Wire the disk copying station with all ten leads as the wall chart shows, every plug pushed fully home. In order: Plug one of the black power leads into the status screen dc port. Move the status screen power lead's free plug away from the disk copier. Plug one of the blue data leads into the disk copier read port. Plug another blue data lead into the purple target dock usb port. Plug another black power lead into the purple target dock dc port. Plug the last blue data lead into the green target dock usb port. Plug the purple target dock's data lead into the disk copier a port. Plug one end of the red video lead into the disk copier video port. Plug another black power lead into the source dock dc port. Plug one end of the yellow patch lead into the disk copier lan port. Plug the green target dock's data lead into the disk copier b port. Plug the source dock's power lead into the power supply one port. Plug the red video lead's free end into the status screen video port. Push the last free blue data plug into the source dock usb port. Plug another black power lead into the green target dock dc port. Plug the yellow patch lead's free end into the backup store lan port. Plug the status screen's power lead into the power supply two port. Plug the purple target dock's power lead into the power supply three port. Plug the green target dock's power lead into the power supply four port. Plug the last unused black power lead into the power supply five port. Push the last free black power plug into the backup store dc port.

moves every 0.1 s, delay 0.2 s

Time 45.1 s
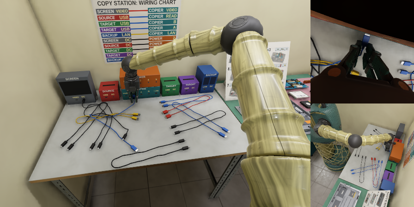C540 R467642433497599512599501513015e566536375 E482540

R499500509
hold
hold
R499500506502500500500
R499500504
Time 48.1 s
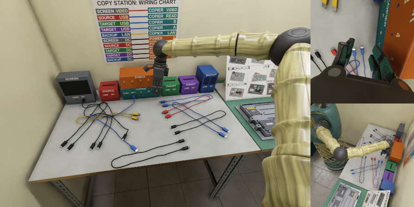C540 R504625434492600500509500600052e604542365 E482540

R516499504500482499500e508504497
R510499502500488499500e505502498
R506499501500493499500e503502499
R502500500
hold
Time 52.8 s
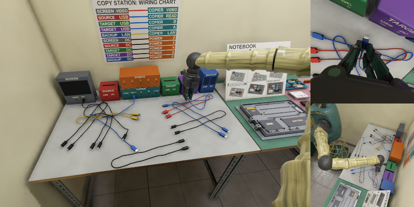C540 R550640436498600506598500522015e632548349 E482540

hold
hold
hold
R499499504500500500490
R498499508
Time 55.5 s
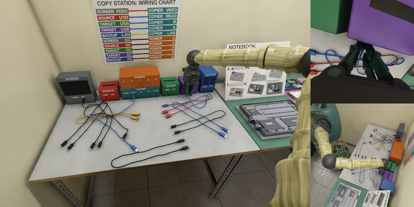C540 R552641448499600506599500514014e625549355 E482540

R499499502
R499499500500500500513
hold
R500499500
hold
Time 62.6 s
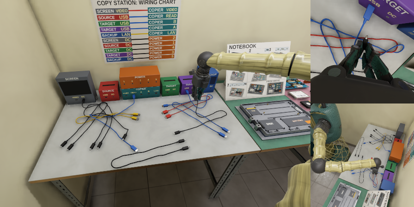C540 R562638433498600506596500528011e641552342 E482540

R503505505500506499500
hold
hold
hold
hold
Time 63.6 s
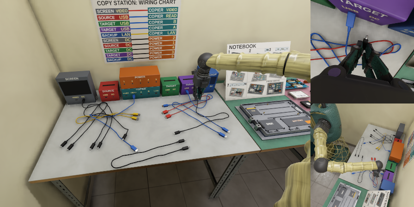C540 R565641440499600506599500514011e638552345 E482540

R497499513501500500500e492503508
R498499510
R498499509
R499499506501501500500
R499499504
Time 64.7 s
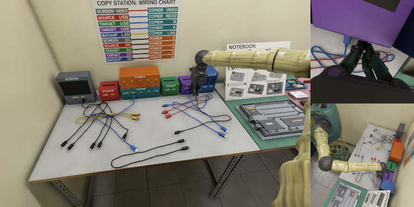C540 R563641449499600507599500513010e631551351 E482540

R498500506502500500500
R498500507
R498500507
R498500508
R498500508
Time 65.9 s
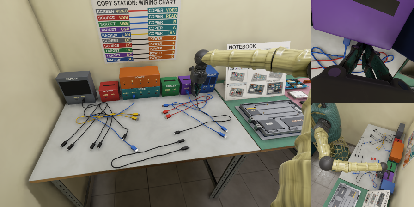C540 R563641450500600506599499513010e630551352 E482540

hold
R500499499
R499498499
R499494498
R500487495
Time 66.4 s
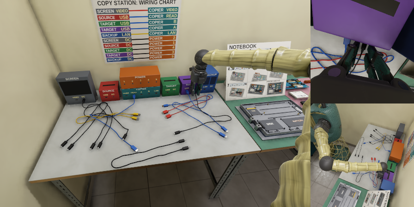C540 R563641449500600506599500513024e630551351 E482540

R501477490e510496490
R502471485500498500500e515497486
R503470481500494500500e516494484
R504473479500490500528e516495484
R503483480500484500500e516501485
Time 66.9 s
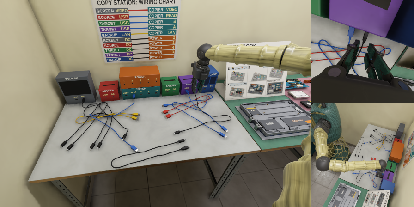C540 R564631444499600507599500516024e634549347 E482540

R503493481499478500500
R504498480499471500500
R506499478499466500500
R507499474500461500500e519513483
R507499472500456500500
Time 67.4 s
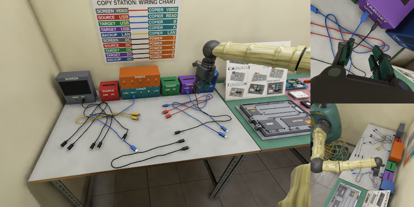C540 R566625433497600506585500553052e643549339 E482540

R507500470500454500500
R507499469500453500500
R508499469499452500500
R508499470499452499500e515515483
R508500470499452500500
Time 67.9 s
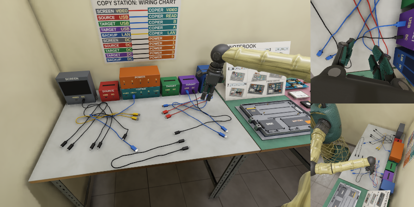C540 R570625418493600502518499598052e654556329 E482540

R508501469499453500500
R508499469500453500500
R507499470500452500500
R508499470499452500500
R508500470499452499500
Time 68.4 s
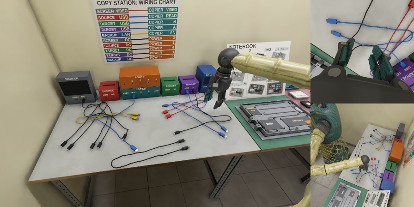C540 R575625402494600496435499576052e662563319 E482540

R508500469500452499500
R507499470500453500500
R507499471499455500500
R507499473499458500500
R506499477499463499500
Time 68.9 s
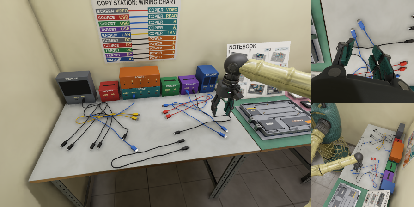C540 R580625386500600494400500498052e668570309 E482540

R505500480499468499500
R504500484499474500500
R503500488500480500500
R502499492500487500500
R500499494500493500500
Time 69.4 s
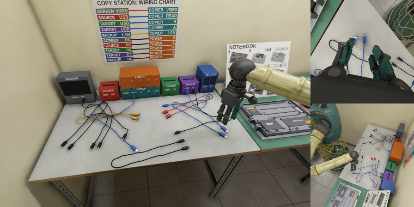C540 R583624375504600494419500442052e671578300 E482540

R500500497500497500500
R500500499
hold
hold
hold
R498505500500499500479
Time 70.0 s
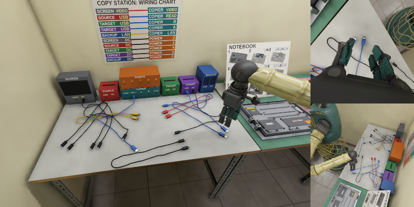C540 R583624373504600495425500434052e672580298 E482540

R497513501
R494524502500498500500
R493532503500498500500
R492535502500498500500
R494533502500498500500
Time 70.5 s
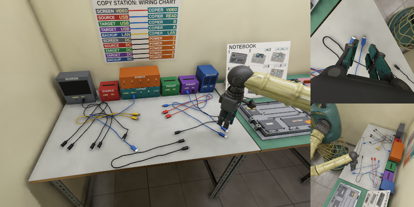C540 R582632374504600495426500432031e672579299 E482540

R496528501
R498521500
R499513499
R500507499
R500503500
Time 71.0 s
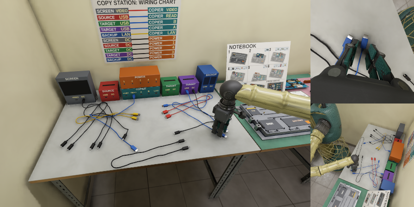C540 R580647374505600494428500431031e670577303 E482540

hold
hold
R499501500500500500490
R499501500500500500490
R499501500500500500490
R499501500500500499490
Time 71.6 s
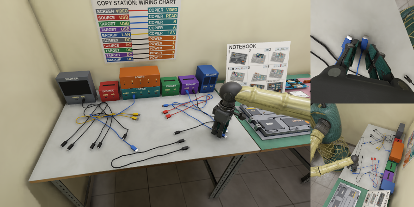C540 R580648374504600495428500431031e671578303 E482540

R500501500
hold
R500498500499500500500
R500492500
R499481500500501500500
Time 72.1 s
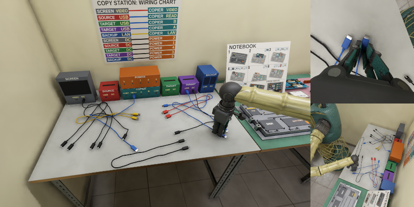C540 R580648374505600495428500431015e671578303 E482540

R498470501500503500500
R496468503500507500500
R493475506500512500500
R489485509500518500500
R487493512500523500500
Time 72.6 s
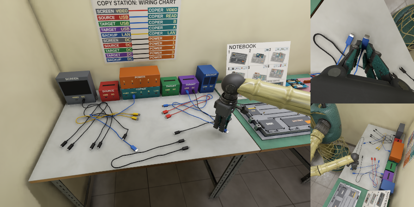C540 R579638375504600495424500435015e670577303 E482540

R484498516500529500500e489485521
R481500519500535500500e487486524
R478500521500540500500e485483525
R476499522500544500500e483480526
R475498524501546500500e483483525
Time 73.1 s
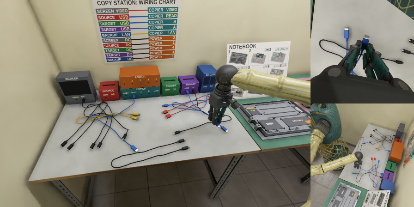C540 R572634383502600493403500476015e665569313 E482540

R474499524501547500500
R475500524501547500500
R475500524501547501500
R475500524501547501500
R475499524501547500500e480489522
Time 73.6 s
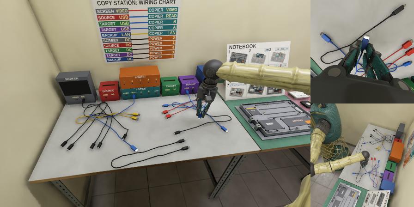C540 R558634395496600494418501557015e655559327 E482540

R475499525501547500500
R475500524500547500500
R475499524501547500500
R475499524501547500500e475487521
R475498524501547500500e474489521
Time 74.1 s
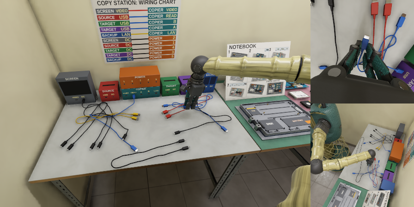C540 R545634409493600499491500600015e644551339 E482540

R475499524501547500500e472488521
R476500523501546500500e471487520
R477500522501543500500e471488519
R480502520501538501500e472490517
R483507517500532500500e475494515
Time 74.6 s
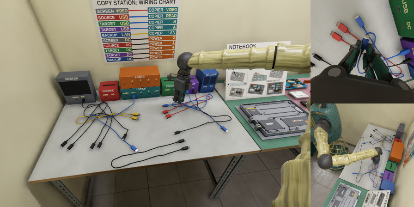C540 R532634422496600505570499571015e629544351 E482540

R487511513500526500500
R489512510501521500500
R492511507501515500500
R495509504500509500500
R498506502500505500500
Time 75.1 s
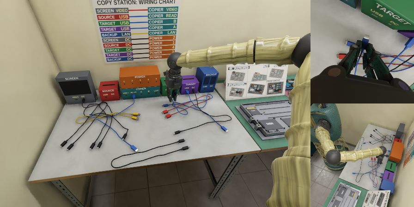C540 R524638430499600507597499523015e616541358 E482540

hold
hold
hold
hold
hold
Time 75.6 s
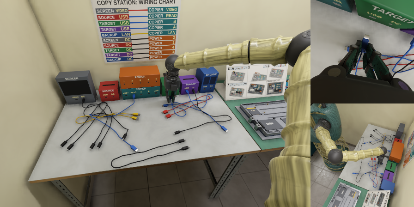C540 R522641432500600507599499514015e613541360 E482540

R499500500500500500490
R499500503
R498500507
R497499513e494504505
R496500517
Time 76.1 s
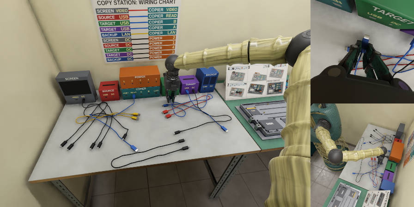C540 R522641432500600507599499514015e613541360 E482540

R497500517500501500500
R497499514
R498499510501500500500
R498499508
R499500506
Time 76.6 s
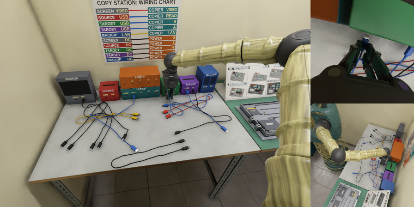C540 R521641440500600506599499513015e608543363 E482540

R499500505
R498500504
hold
hold
hold
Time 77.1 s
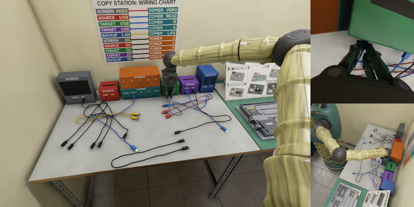C540 R520641442500600506599499513014e606543365 E482540

R498500503
R498500504
R498500506
R498500507502499501500
R498500507
R498500508
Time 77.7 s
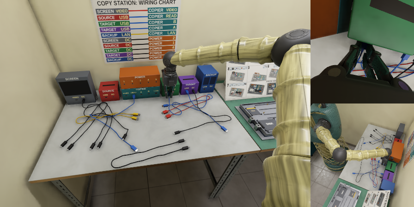C540 R520641443500600506599499513015e605543365 E482540

R497500508
hold
hold
R498500506e502503500
R498500504501500500500
R498500501
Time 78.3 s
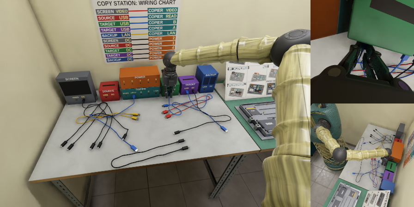C540 R520641444500600506599499514014e605543366 E482540

R498500499500500501513
R499499499
hold
hold
hold
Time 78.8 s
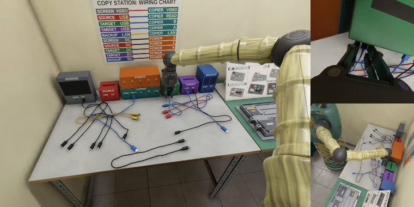C540 R520641443500600506599500514028e606543364 E482540

R500495498
R500489496
R501479491
R502473486500498499524e511490491
R502471484500492499500
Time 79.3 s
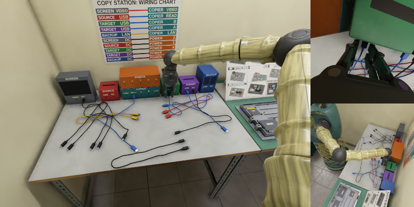C540 R520639442499600506599500514028e607542364 E482540

R500474483500485500500
R499481486501476501500
R498490489501468500500e512504494
R497496492500461500500e510509497
R497499493500458500500e509510498
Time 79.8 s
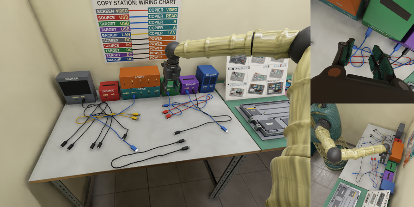C540 R521626435498600507594500535052e614537358 E482540

R497499492500456501500e509510498
R497500492500455501500e507510499
R497499493500456501500e505509500
R497499493500458501500e504508500
R497500493500463501500e503509501
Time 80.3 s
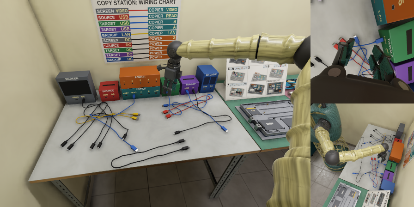C540 R520625431492600504542500591052e618542357 E482540

R498500494500470501500
R498499496500479501500
R499500498500487500500
R499500499500494500500
hold
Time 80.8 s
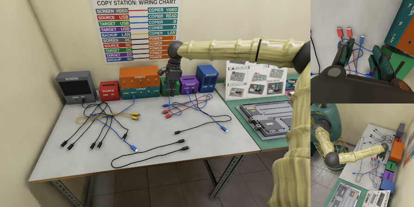C540 R519625427490599499482500598052e620546357 E482540

hold
R498504499500500500470
R494511498500501500500
R489522497
R486530497500502500500e490510509
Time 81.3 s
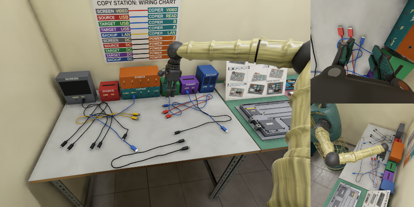C540 R518626427490599498477500597048e619546358 E482540

R486534496e489513510
R488533496500501500500e490512509
R491528497500501500500e492510507
R495522499
R498515500
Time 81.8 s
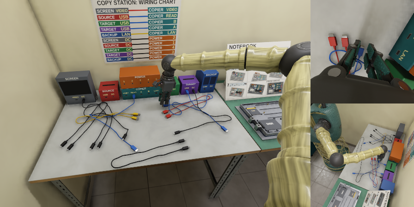C540 R512642425490599498480500598022e614551362 E482540

R500509500
R503504500
R507501501
R513501502
R518501503
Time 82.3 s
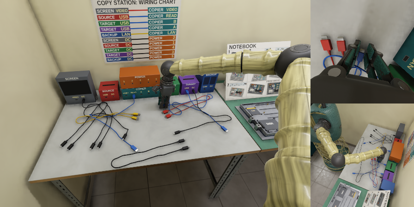C540 R512648426490599498480500598022e613553364 E482540

R520501504
R519501504e515505492
R515501503
R510501501
R505501501
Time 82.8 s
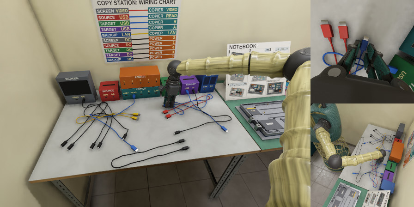C540 R520648427489599498480500598022e619554361 E482540

hold
R501501500
hold
R501501500500500500490
hold
hold
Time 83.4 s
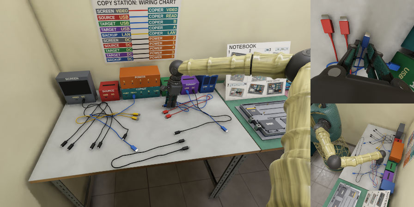C540 R522648428490599498480500598022e620555360 E482540

hold
R500500499
R499495499500500500496
R498487499
R494477499500502500500
R489473499500505500500
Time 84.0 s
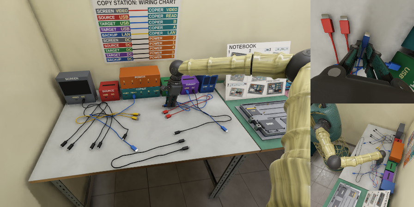C540 R522648428489599498480500598015e620554359 E482540

R482477498500509500500e491489503
R476486497500513499500e486493507
R471494497500518500500
R468498497500523500500
R465499497500530500500
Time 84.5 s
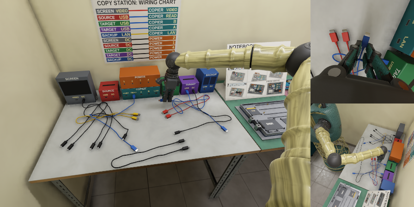C540 R515637427490599499493500600015e617549360 E482540

R462499496501535500500e472488511
R463499496501539501500e471490511
R465499496500542501500e471487509
R470499497500542501500e470485508
R474501498500541500500e471486507
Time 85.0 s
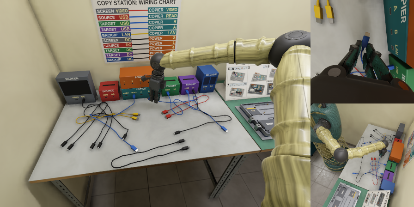C540 R497637425491599505548500588015e603543366 E482540

R479503498500537500500e474490506
R482505498500532500500e476492505
R486507498501525501500e480494504
R489507499501519501500e484495503
R493505499500513500500e489499503
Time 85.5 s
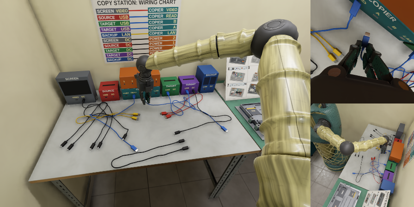C540 R484638424496599510593500536015e588537370 E482540

R496504499500508500500
R498503499500504500500
R500501499
hold
hold
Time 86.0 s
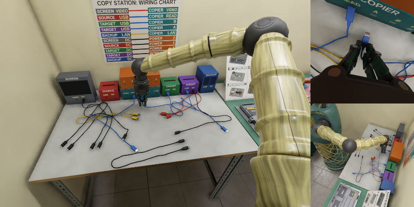C540 R480641424498599511599500514015e582536371 E482540

R499499503500500500490
R498499508
R497500514
R496500518
R497500517e494506503
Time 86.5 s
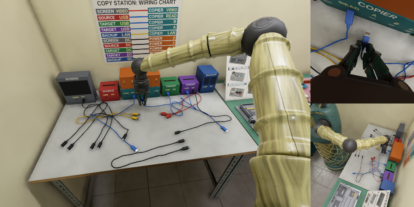C540 R480641426498599511599500514015e581536371 E482540

R498500513e496506503
R499500510e497504502
R498499508e497502501
R498499506501501500500
R498499506
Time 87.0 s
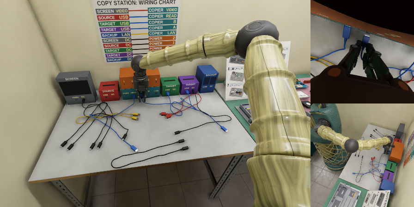C540 R479641434498599511599500514015e578539373 E482540

hold
hold
R498500504502499501500
hold
hold
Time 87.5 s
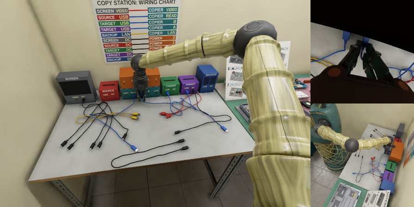C540 R479641434499599510599500513015e577539374 E482540

R498499505
R498499506
R498500508
R497500510
R497500511
R497500510503500501500
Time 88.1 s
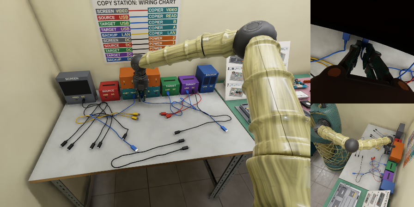C540 R478641435498599510599500513015e577539374 E482540

R498500508
hold
hold
R498500506502500500500
R498500504
R499500501501500501500
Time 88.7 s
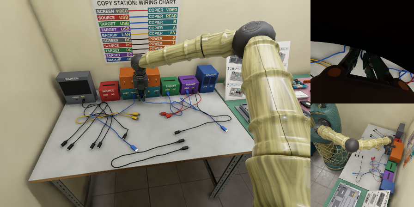C540 R478641436498599510599500513015e576539374 E482540

R500500500500500501513
R500500499
hold
hold
R500498500
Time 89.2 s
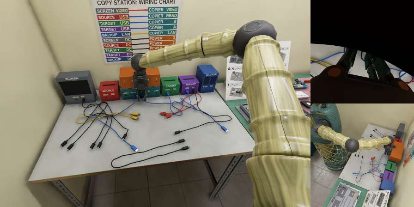C540 R478641435498599510599501513028e577539373 E482540

R500494498
R500487495e504496498
R501478490500499500500e508492496
R503472486500498500500e511486493
R506470483500495500500e515484491
